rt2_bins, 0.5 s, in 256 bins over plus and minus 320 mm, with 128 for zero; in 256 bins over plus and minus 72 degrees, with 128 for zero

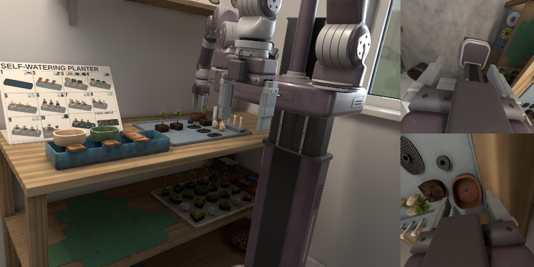R -200 -631 76, 0 0 -100, -12 -99 0, 77. L 377 167 252, 0 0 -100, 0 -100 0, 94. Base. Camera 839 557 380, -64 -72 -27, -76 64 10

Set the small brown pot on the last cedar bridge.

0 128 128 127 128 128 128 45 128 128 128 128 128 128 0 128 128 128
